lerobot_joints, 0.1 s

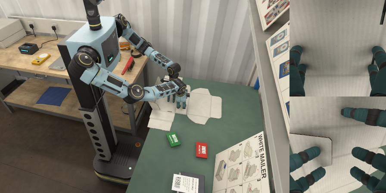R joints 50 -3 -73 48 58 -55 -44, 517 95 903, 13 37 -92, -2 93 37, 45, tips 18 -33 116, 19 28 112, -19 28 112, -19 -28 112. L joints 23 30 -45 88 37 -85 -57, 436 192 874, 0 0 -100, 6 100 0, 112, tips 19 65 131, 19 -67 131, -19 -67 131, -19 65 131. Torso joints 873. Base. Camera 563 -888 1846, -22 71 -67, 97 25 -6
{"right_j1.pos": 50.4, "right_j2.pos": -2.8, "right_j3.pos": -72.7, "right_j4.pos": 48.3, "right_j5.pos": 57.8, "right_j6.pos": -55.4, "right_j7.pos": -44.0, "right_grip.pos": 40, "right_thumb_x.pos": 18.1, "right_thumb_y.pos": -33.2, "right_thumb_z.pos": 116.3, "right_index_x.pos": 18.6, "right_index_y.pos": 27.8, "right_index_z.pos": 112.3, "right_middle_x.pos": -18.6, "right_middle_y.pos": 27.9, "right_middle_z.pos": 112.5, "right_ring_x.pos": -18.6, "right_ring_y.pos": -27.8, "right_ring_z.pos": 112.3, "left_j1.pos": 22.7, "left_j2.pos": 30.1, "left_j3.pos": -44.9, "left_j4.pos": 88.2, "left_j5.pos": 36.7, "left_j6.pos": -85.3, "left_j7.pos": -56.6, "left_grip.pos": 100, "left_thumb_x.pos": 18.5, "left_thumb_y.pos": 65.4, "left_thumb_z.pos": 131.2, "left_index_x.pos": 18.6, "left_index_y.pos": -67.0, "left_index_z.pos": 130.9, "left_middle_x.pos": -18.6, "left_middle_y.pos": -66.8, "left_middle_z.pos": 130.7, "left_ring_x.pos": -18.6, "left_ring_y.pos": 65.2, "left_ring_z.pos": 131.3, "t1.pos": 873.4, "forward.pos": 0.0, "left.pos": 0.0, "turn_left.pos": 0.0}

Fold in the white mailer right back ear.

{"right_j1.pos": 49.6, "right_j2.pos": 6.8, "right_j3.pos": -71.7, "right_j4.pos": 61.0, "right_j5.pos": 57.8, "right_j6.pos": -58.7, "right_j7.pos": -41.8, "right_grip.pos": 39, "right_thumb_x.pos": 18.1, "right_thumb_y.pos": -34.7, "right_thumb_z.pos": 114.8, "right_index_x.pos": 18.6, "right_index_y.pos": 28.0, "right_index_z.pos": 112.4, "right_middle_x.pos": -18.6, "right_middle_y.pos": 28.0, "right_middle_z.pos": 112.5, "right_ring_x.pos": -18.6, "right_ring_y.pos": -28.0, "right_ring_z.pos": 112.3, "left_j1.pos": 22.6, "left_j2.pos": 29.6, "left_j3.pos": -45.3, "left_j4.pos": 86.2, "left_j5.pos": 36.7, "left_j6.pos": -83.9, "left_j7.pos": -57.5, "left_grip.pos": 90, "left_thumb_x.pos": 19.5, "left_thumb_y.pos": 61.4, "left_thumb_z.pos": 133.2, "left_index_x.pos": 18.6, "left_index_y.pos": -63.8, "left_index_z.pos": 132.4, "left_middle_x.pos": -18.6, "left_middle_y.pos": -62.4, "left_middle_z.pos": 132.4, "left_ring_x.pos": -18.6, "left_ring_y.pos": 59.1, "left_ring_z.pos": 133.1, "t1.pos": 872.6, "forward.pos": 0.0, "left.pos": 0.0, "turn_left.pos": 0.0}
